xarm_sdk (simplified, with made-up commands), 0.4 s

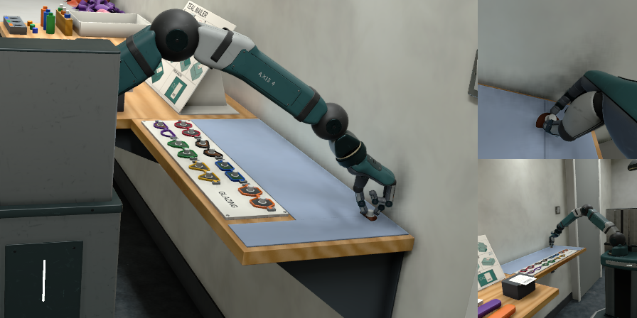R -74 -702 18, 14 -11 -98, -42 -91 4, 4, tips 15 32 124, 16 59 125, 6 43 74. Base. Camera -1430 190 653, 87 -37 -33, -35 -93 11
arm.set_servo_cartesian([-74.4, -701.7, 18.4, 177.7, -9.8, -24.4])
arm.set_gripper_position(36)
arm.move_thumb(15.1, 32.2, 123.9)
arm.move_index(15.7, 59.1, 125.4)
arm.move_middle(6.2, 43.5, 74.3)
base.move(0.0, 0.0, 0.0)

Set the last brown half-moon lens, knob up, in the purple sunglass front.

arm.set_gripper_position(0)
arm.move_thumb(16.0, 37.5, 122.6)
arm.move_index(16.7, 52.7, 123.2)
arm.move_middle(6.2, 43.5, 71.9)
